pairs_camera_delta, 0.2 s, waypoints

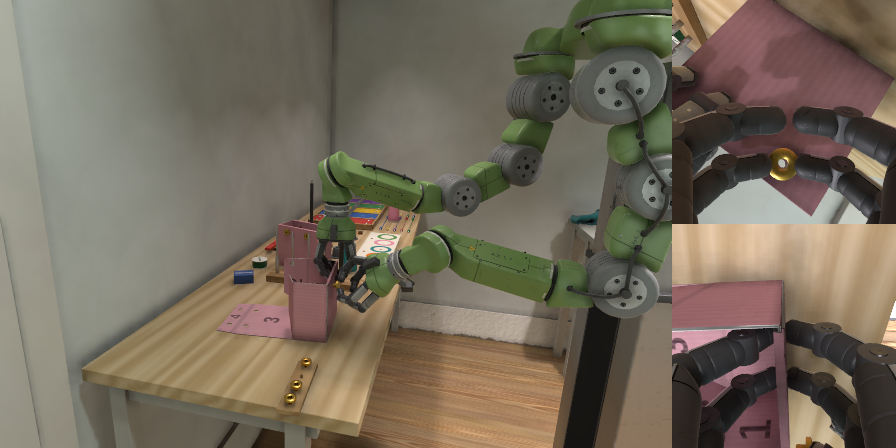R -1 123 1048, -2 97 25, 99 6 -14, 0, tips 19 -10 143, 18 7 143, -18 7 143, -18 -9 144. L 16 151 973, -72 41 56, -9 75 -65, 3, tips 18 12 128, 18 -7 126, -18 -15 131, -18 15 131. Base. Camera 487, 2 -97 -25

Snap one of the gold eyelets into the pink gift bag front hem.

R: position x=+0 y=+1 z=+0 rotation rx=-0.1 ry=+0.0 rz=+0.0 grip=-1 thumb thumb_x=+0 thumb_y=+14 thumb_z=-8 index index_x=+0 index_y=-15 index_z=-7 middle middle_x=+0 middle_y=-20 middle_z=-11 ring ring_x=+0 ring_y=+26 ring_z=-16 | L: position x=-2 y=+0 z=+0 rotation rx=+0.1 ry=+0.1 rz=-0.3 grip=-1 thumb thumb_x=+0 thumb_y=+0 thumb_z=+0 index index_x=+0 index_y=+0 index_z=+0 middle middle_x=+0 middle_y=+8 middle_z=-4 ring ring_x=+0 ring_y=-8 ring_z=-4 | base forward=+0 left=+0 turn_left=+0.0
